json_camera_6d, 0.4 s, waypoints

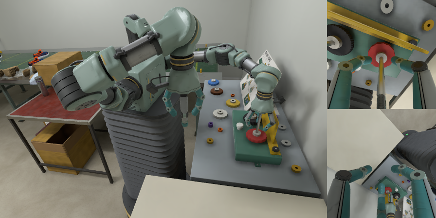R 61 17 577, 9 83 54, 6 -55 83, 52, tips 0 -34 146, 30 17 146, -29 17 146. L 438 74 916, 10 84 54, 59 39 -70, 51, tips 0 34 147, 29 -17 146, -29 -17 146. Base. Camera 736, -10 -84 -54
{"right": {"position": [0.061, 0.017, 0.577], "rotation": [-0.994, 0.048, 0.099, 0.057, -0.548, 0.834], "gripper": 0.052, "thumb": [0.000, -0.034, 0.146], "index": [0.030, 0.017, 0.146], "middle": [-0.029, 0.017, 0.146]}, "left": {"position": [0.438, 0.074, 0.916], "rotation": [0.798, -0.391, 0.458, 0.594, 0.388, -0.705], "gripper": 0.051, "thumb": [0.000, 0.034, 0.147], "index": [0.029, -0.017, 0.146], "middle": [-0.029, -0.017, 0.146]}, "base": [0.000, 0.000, 0.000]}

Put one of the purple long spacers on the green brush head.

{"right": {"position": [0.061, 0.017, 0.577], "rotation": [-0.994, 0.053, 0.091, 0.048, -0.546, 0.836], "gripper": 0.051, "thumb": [0.000, -0.032, 0.147], "index": [0.029, 0.016, 0.146], "middle": [-0.029, 0.017, 0.146]}, "left": {"position": [0.432, 0.024, 0.883], "rotation": [0.793, -0.394, 0.465, 0.601, 0.383, -0.701], "gripper": 0.041, "thumb": [0.000, 0.028, 0.146], "index": [0.023, -0.013, 0.146], "middle": [-0.023, -0.013, 0.146]}, "base": [0.000, 0.000, 0.000]}
